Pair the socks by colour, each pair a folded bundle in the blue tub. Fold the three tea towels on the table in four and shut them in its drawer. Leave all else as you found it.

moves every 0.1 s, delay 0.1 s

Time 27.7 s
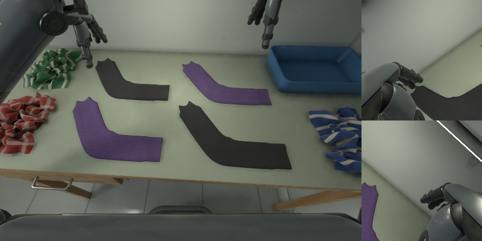C555 R555563363500600500500500600096t517487622i529606623m506607625r482607621e615546280 L437571357500600501500501400096t517513622i529394623m506393625r482393621e386573276 E500554

E480383
E478369
E479371
E482388
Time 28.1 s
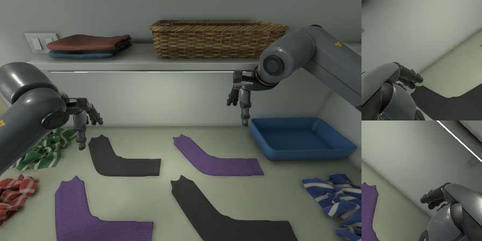C526 R544573362500600500492500600096t517487622i529606623m506607625r482607621e610557285 L426582347500600501509501400096t517513622i529394623m506393625r482393621e382584261 E495526

E487419
hold
hold
hold
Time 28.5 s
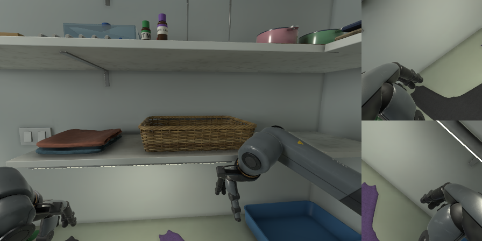C507 R536581365500600500486500599096t517487622i529606623m506607625r482607621e607565291 L420590342500600501514501401096t517513622i529394623m506393625r482393621e381592254 E492507

hold
hold
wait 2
R501505495
R501511487
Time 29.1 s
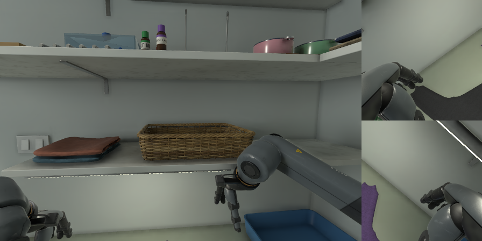C506 R536582365500600500486500599096t517487622i529606623m506607625r482607621e607565291 L420590342500600501515501401096t517513622i529394623m506393625r482393621e381592254 E491506

R502519476
R502525466499499500500
R499526460
R495523459
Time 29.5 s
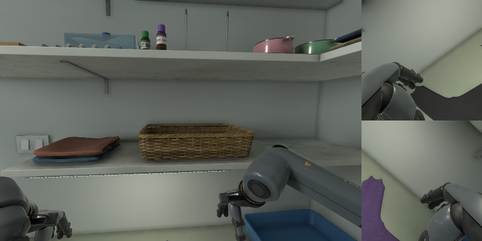C506 R536591353500600500485500599096t517487622i529606623m506607625r482607621e614565282 L419590342500600501515501401096t517513622i529394623m506393625r482393621e380592254 E491506

R489520458
R485517459
R487511468
R491506480
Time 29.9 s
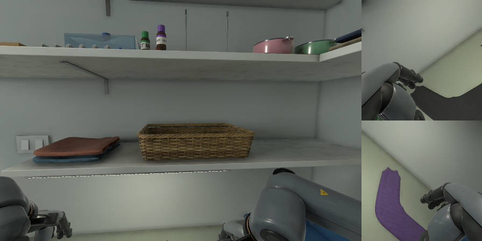C506 R531599335500600500485500599096t517487622i529606623m506607625r482607621e617563277 L420590342500600501515501401096t517513622i529394623m506393625r482393621e381592254 E491506

R496502491
hold
R500500500
hold
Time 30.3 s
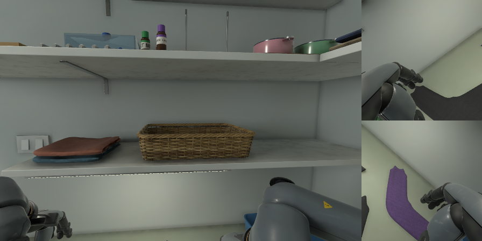C506 R530600332500600500485500599096t517487622i529606623m506607625r482607621e617563277 L420590342500600501515501401096t517513622i529394623m506393625r482393621e381592254 E491506

hold
L500501500
Re499499501 Le500497497
R500501500e500495501 Le500494495
Re500491499 Le500492494
Re501489499 Le500492493
